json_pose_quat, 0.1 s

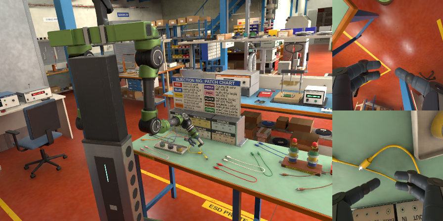R 362 -396 36, 24 -13 -96, 49 87 0, 27, tips 0 -23 129, 12 21 131, -12 21 131. L 372 319 110, 25 12 -96, -43 90 1, 26, tips 0 22 129, 12 -21 131, -12 -21 131. Base. Camera -1085 -720 838, 89 33 -33, 32 -94 -9
{"right": {"position": [0.362, -0.396, 0.036], "rotation": [0.135, 0.250, 0.958, -0.034], "gripper": 0.027, "thumb": [0.000, -0.023, 0.129], "index": [0.012, 0.021, 0.131], "middle": [-0.012, 0.021, 0.131]}, "left": {"position": [0.372, 0.319, 0.110], "rotation": [0.135, -0.216, 0.967, 0.033], "gripper": 0.026, "thumb": [0.000, 0.022, 0.129], "index": [0.012, -0.021, 0.131], "middle": [-0.012, -0.021, 0.131]}, "base": [0.000, 0.000, 0.000]}

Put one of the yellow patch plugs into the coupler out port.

{"right": {"position": [0.361, -0.396, 0.037], "rotation": [0.135, 0.258, 0.956, -0.036], "thumb": [0.000, -0.022, 0.129], "index": [0.012, 0.022, 0.130], "middle": [-0.012, 0.022, 0.130]}, "left": {"position": [0.372, 0.320, 0.110]}}
